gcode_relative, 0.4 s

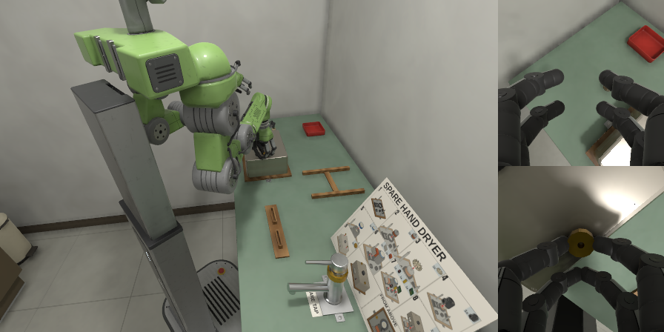R 446 43 129, 0 0 -100, 22 -98 0, 19, tips 19 -17 146, 18 18 145, -18 5 146, -18 -5 146. L 623 371 319, 69 14 -71, 20 -98 0, 34, tips 19 25 146, 18 -25 146, -18 -25 146, -18 25 147. Base. Camera -230 -743 807, 49 65 -58, 76 -64 -8

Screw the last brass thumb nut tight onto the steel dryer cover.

T1 G91 G1 X-0.3 Y0.3 Z0.1 A0.1 B0.0 C0.6 S6.7
T1 M100 (thumb) -0.2 -24.5 11.0
T1 M100 (index) 0.0 33.8 17.3
T1 M100 (middle) 0.0 34.2 23.1
T1 M100 (ring) 0.0 -34.7 23.1
T2 G91 G1 X0.0 Y0.0 Z0.0 A0.0 B0.0 C0.0 S33.9
